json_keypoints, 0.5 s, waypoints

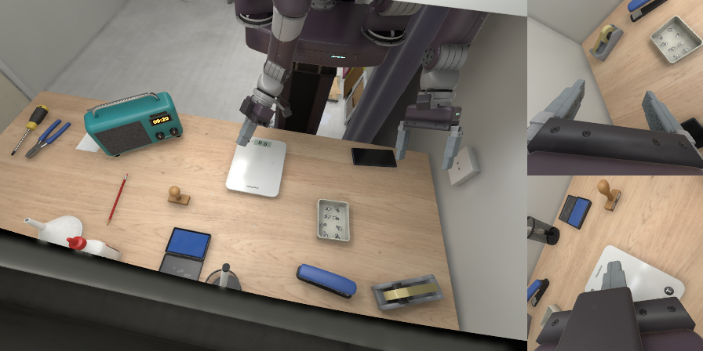R 404 -162 122, 61 -33 -72, -72 -61 -34, 0. L 448 293 228, 65 14 -75, -51 -65 -56, 94. Camera 852 -29 711, -50 -7 -86, -19 98 3
{"right": {"points": [330.0, -122.6, 207.8, 410.9, -155.9, 125.0, 396.5, -168.1, 118.3]}, "left": {"points": [369.9, 277.0, 318.0, 418.7, 256.1, 196.2, 476.7, 330.6, 260.0]}}

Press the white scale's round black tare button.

{"right": {"points": [263.3, -124.1, 159.1, 334.0, -162.0, 69.3, 322.3, -178.2, 69.2]}, "left": {"points": [369.8, 277.1, 318.1, 418.6, 256.2, 196.3, 476.6, 330.7, 260.1]}}
